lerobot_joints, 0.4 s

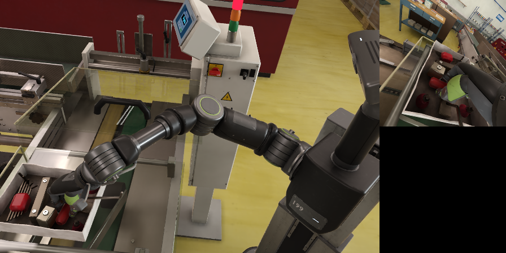R joints 122 50 57 62 80 74 -103, 622 -389 22, 14 11 -98, 46 -89 -3, 10, tips 16 34 113, 18 70 113, 6 50 69, -12 46 62, -25 44 57. Torso joints 824. Camera 701 83 692, -53 -52 -67, -75 66 8
{"j1.pos": 122.4, "j2.pos": 49.7, "j3.pos": 57.1, "j4.pos": 62.2, "j5.pos": 80.2, "j6.pos": 73.5, "j7.pos": -103.2, "grip.pos": 11, "thumb_x.pos": 15.8, "thumb_y.pos": 34.3, "thumb_z.pos": 112.6, "index_x.pos": 18.1, "index_y.pos": 70.2, "index_z.pos": 113.1, "middle_x.pos": 6.4, "middle_y.pos": 49.8, "middle_z.pos": 69.3, "ring_x.pos": -12.1, "ring_y.pos": 46.1, "ring_z.pos": 62.4, "little_x.pos": -25.5, "little_y.pos": 43.8, "little_z.pos": 56.6, "t1.pos": 823.6}

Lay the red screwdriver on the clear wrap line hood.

{"j1.pos": 123.2, "j2.pos": 48.6, "j3.pos": 57.6, "j4.pos": 60.3, "j5.pos": 80.9, "j6.pos": 74.9, "j7.pos": -104.8, "grip.pos": 0, "thumb_x.pos": 20.5, "thumb_y.pos": 63.9, "thumb_z.pos": 98.0, "index_x.pos": 23.1, "index_y.pos": 40.1, "index_z.pos": 103.1, "middle_x.pos": 6.4, "middle_y.pos": 49.7, "middle_z.pos": 65.0, "ring_x.pos": -12.1, "ring_y.pos": 46.1, "ring_z.pos": 59.6, "little_x.pos": -25.5, "little_y.pos": 43.8, "little_z.pos": 54.3, "t1.pos": 823.7}
